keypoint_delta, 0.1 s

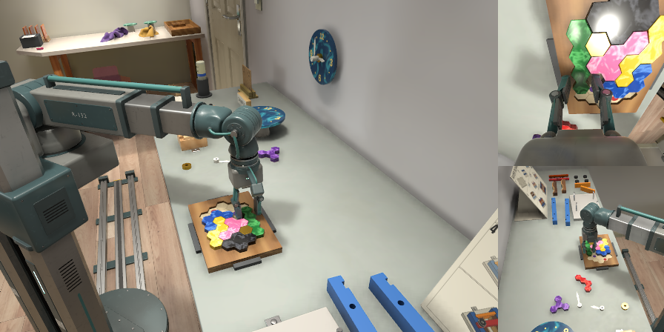R -31 548 708, 0 100 0, -95 0 -32, 36. Base. Camera 1497, -3 51 86, 100 5 0

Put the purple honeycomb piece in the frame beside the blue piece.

R500497500508500503492500497 B500500500
